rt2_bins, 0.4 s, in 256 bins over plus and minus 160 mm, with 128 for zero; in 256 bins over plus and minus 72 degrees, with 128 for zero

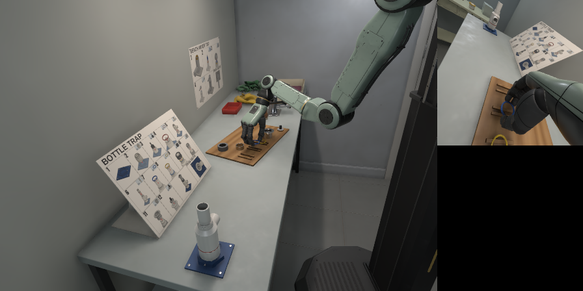R 450 -307 57, 0 0 -100, 76 65 0, 34, tips 20 30 149, 31 82 149, 8 82 149, -13 49 71. Base. Camera 487 779 617, 11 -88 -47, -99 -7 -10

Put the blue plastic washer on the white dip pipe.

0 134 149 139 128 128 127 214 128 128 128 128 128 128 128 128 128 128 129 126 128 128 128
